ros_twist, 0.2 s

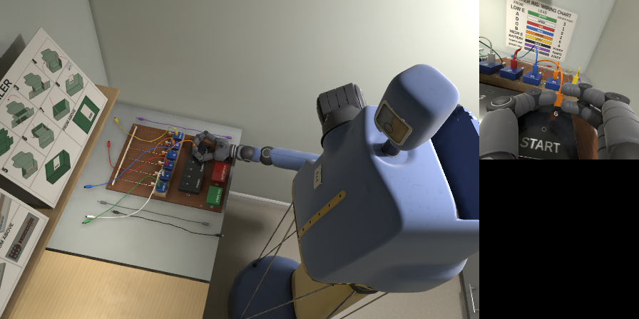R 498 -568 66, 97 -23 -11, -21 -96 21, 6, tips 0 -15 158, 15 12 160, -15 14 159. Base. Camera 511 478 1557, -13 -54 -83, -99 5 12

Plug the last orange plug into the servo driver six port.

twist: {linear: {x: 0.000, y: 0.000, z: 0.000}, angular: {x: 0.00, y: 0.00, z: 0.00}}
gripper: {position: 0.000}
thumb: {thumb_x: 0.000, thumb_y: 0.000, thumb_z: 0.000}
index: {index_x: 0.000, index_y: 0.000, index_z: 0.000}
middle: {middle_x: 0.000, middle_y: 0.000, middle_z: 0.000}
cmd_vel: {linear: {x: 0.000, y: 0.000}, angular: {z: 0.00}}
